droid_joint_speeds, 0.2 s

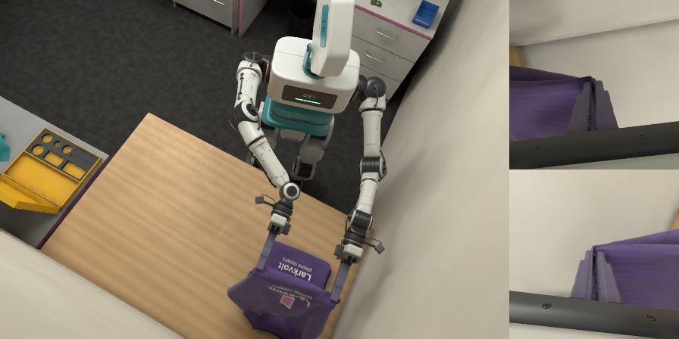R joints 110 -1 -124 56 -139 56 9, 807 -67 1203, 96 -19 -21, -20 4 -98, 6. L joints 69 12 -27 56 -155 39 -83, 856 178 1206, 96 -19 -20, 20 -4 98, 6. Torso joints 402. Base. Camera 1050 -139 2456, -41 -1 -91, -19 98 8

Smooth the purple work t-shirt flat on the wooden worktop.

[-0.03, -0.01, 0.00, -0.06, 0.01, -0.03, -0.02, 0.95, 0.02, -0.02, -0.01, -0.07, 0.01, -0.03, -0.02, 0.95, 0.000, -0.265, 0.000, -0.01]
